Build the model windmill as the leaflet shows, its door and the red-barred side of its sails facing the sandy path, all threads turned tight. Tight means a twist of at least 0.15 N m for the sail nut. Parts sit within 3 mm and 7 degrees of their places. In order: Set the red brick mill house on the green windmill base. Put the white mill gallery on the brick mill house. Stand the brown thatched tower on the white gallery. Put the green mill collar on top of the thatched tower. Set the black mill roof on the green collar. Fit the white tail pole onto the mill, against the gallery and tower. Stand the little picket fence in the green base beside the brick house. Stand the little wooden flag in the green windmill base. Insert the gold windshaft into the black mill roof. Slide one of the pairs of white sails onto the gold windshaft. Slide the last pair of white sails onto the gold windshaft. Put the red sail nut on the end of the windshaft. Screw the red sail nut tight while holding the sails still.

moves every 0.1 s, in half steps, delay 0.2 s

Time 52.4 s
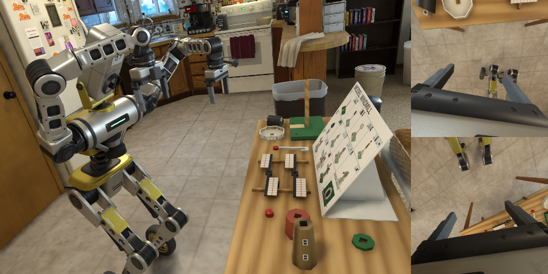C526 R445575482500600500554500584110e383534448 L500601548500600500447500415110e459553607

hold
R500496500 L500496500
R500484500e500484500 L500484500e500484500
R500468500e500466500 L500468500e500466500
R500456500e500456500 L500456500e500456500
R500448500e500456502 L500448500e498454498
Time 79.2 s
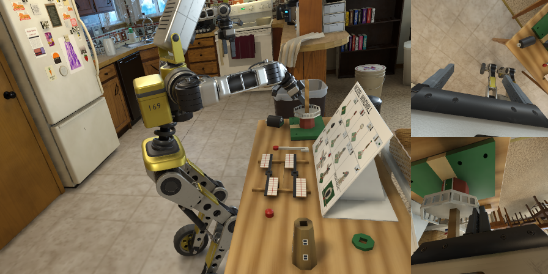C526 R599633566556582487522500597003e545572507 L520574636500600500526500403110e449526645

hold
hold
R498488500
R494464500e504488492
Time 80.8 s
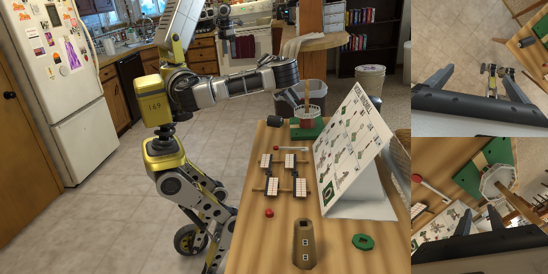C526 R577616535551586494556472578036e549563466 L520575636500600500526500403110e449526645

R473504392522530504504
R473502390522530504500
R473502390522528504504
R473502392522528504500
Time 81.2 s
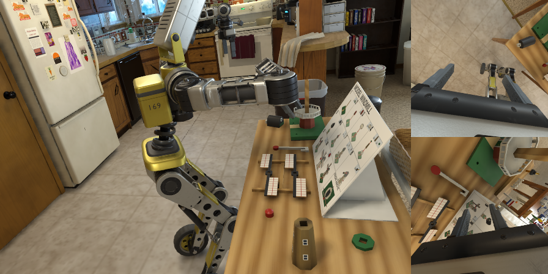C526 R571616512549587498571461559044e540566441 L520575636500600500526500403110e449526645

R473502394522528506504
R473502394520528506500
R473502394520528504500
R473500394520528506500
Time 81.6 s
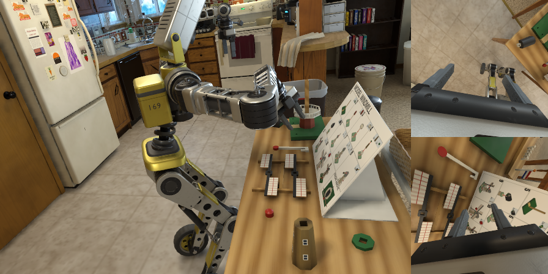C526 R565617489547588503582455536052e519569418 L520575636500600500526500403110e449526645

R473500392518528508505e360516462
R475500392518530508500
R473502392518530508500
R473502392518528508500
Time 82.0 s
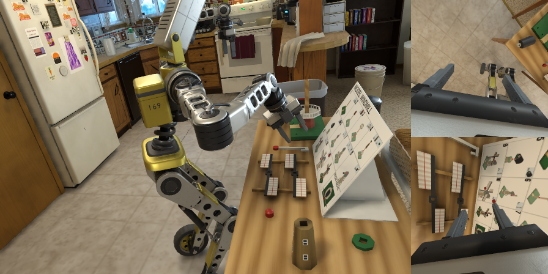C526 R558617466545589507589455511057e489572405 L520575636500600500526500403110e449526645

R473502392518528510504e406518507
R473500394518530510500e426522513
R473500394518530510503
R473502394518530510500
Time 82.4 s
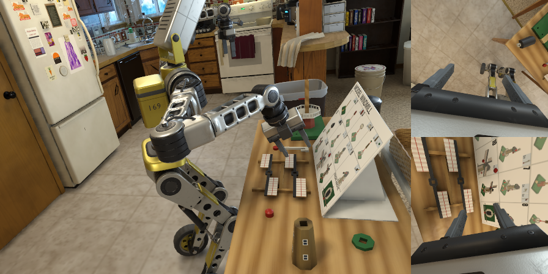C526 R552617442541590511591460485061e464575405 L520575636500600500526500403110e449526645

R473502392516528510500
R473500392516528508500e474508508
R473500394518530508504e482512506
R473500394518530510500e494506502
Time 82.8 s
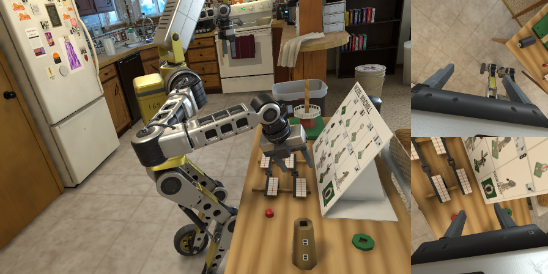C526 R545617419538591515587470460064e453577408 L520575636500600500526500403110e449526645

R475500394516530510500e506498498
R475500394516528510500
R475508402518528508504
R479522414516530510500
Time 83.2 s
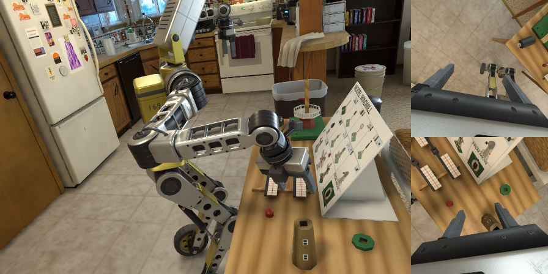C526 R539617396536591520577483438068e452579409 L520574636500600500526500403110e449526645

R485532438514526510500
R494538468510518508500
R498532490504512504500
R500516498500506502500
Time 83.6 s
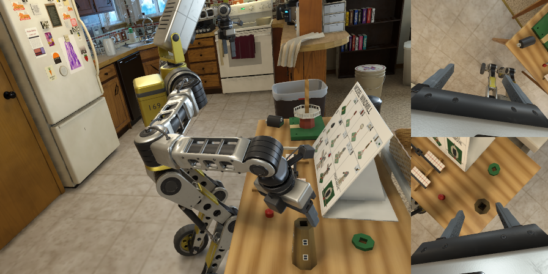C526 R534620379535591524564495424072e457577407 L520575636500600500526500403110e449526645

hold
hold
R500500500
hold
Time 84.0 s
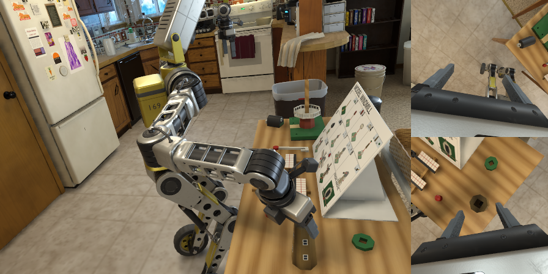C526 R534625376534591525559500419072e457578407 L520575636500600500526500403110e449526645

hold
R504512504e506512498
R510526506
R514536510
R514538512
R514532510
